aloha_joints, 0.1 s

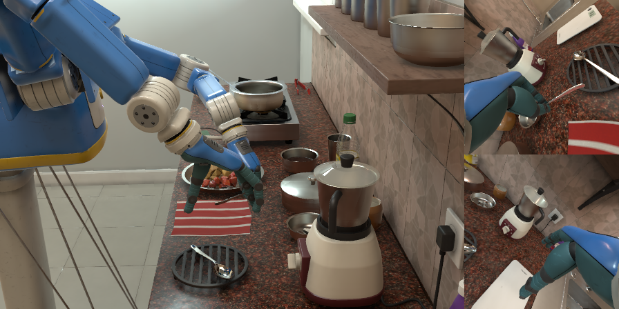R joints 10 142 -46 128 -30 6 155, 401 -463 288, 0 0 -100, 100 0 0, 96, tips 15 -12 123, 21 106 124, 4 106 125. L joints 59 32 -72 104 47 -55 26, 489 -90 125, 5 2 -100, -49 87 0, 0, tips 15 -41 124, 17 -50 125, 6 -44 68. Torso joints 688. Base. Camera 347 -1350 736, 8 93 -37, 100 -9 -3
[1.027, 0.550, -1.252, 1.816, 0.813, -0.959, 0.453, 0.00, 0.015, -0.041, 0.124, 0.017, -0.050, 0.125, 0.006, -0.044, 0.068, 0.168, 2.480, -0.808, 2.231, -0.524, 0.105, 2.711, 1.00, 0.015, -0.012, 0.123, 0.021, 0.106, 0.124, 0.004, 0.106, 0.125, 0.688, 0.000, 0.000, 0.000]

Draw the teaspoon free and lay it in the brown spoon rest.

[0.976, 0.710, -1.218, 1.977, 0.783, -1.005, 0.543, 0.01, 0.015, -0.047, 0.122, 0.017, -0.045, 0.123, 0.006, -0.044, 0.068, 0.168, 2.478, -0.809, 2.229, -0.525, 0.105, 2.710, 1.00, 0.015, -0.012, 0.123, 0.021, 0.106, 0.124, 0.004, 0.106, 0.125, 0.688, 0.000, 0.000, 0.000]
